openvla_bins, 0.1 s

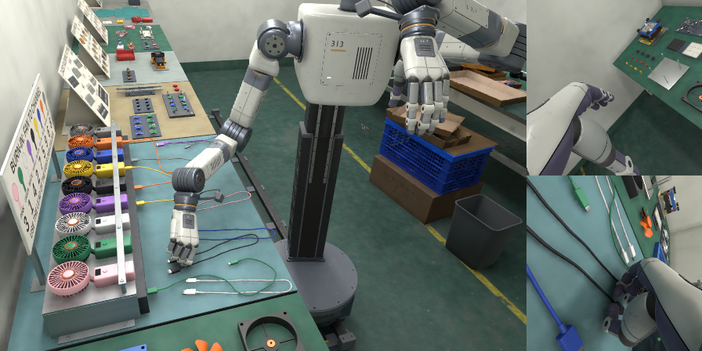R -232 232 1088, -42 85 33, 41 50 -76, 3, tips 17 34 106, 18 61 107, 7 43 74, -10 40 66, -22 39 59. L 263 -115 747, -5 84 54, -4 -54 84, 96, tips 15 12 123, 21 -106 124, 4 -106 125, -13 -107 122, -28 -104 102. Base. Camera 791, 5 -84 -54

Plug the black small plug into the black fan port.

128 128 128 128 128 128 14 128 128 128 128 127 128 128 128 128 128 128 128 128 128 128 128 128 128 128 128 128 255 128 128 128 128 128 128 128 128 128 128 128 128 128 128 128 128 128 128
